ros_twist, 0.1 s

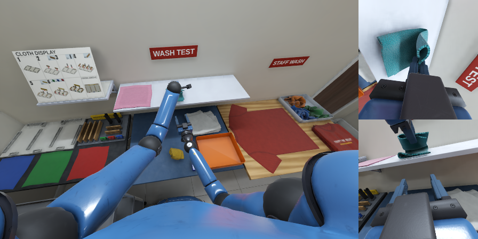R 626 -76 1112, 99 13 4, 13 -99 0, 62. L 790 -52 1222, 76 -7 -65, 65 -6 76, 7. Base. Head -6 52. Camera 105 -8 1761, 61 -7 -79, -11 -99 0

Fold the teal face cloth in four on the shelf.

right_twist: {linear: {x: 0.000, y: 0.000, z: 0.000}, angular: {x: 0.00, y: 0.00, z: 0.00}}
right_gripper: {position: 0.062}
left_twist: {linear: {x: -0.024, y: -0.003, z: -0.005}, angular: {x: 0.00, y: 0.00, z: 0.00}}
left_gripper: {position: 0.000}
cmd_vel: {linear: {x: 0.000, y: 0.000}, angular: {z: 0.00}}
head: {pan: 0.00, tilt: 0.00}
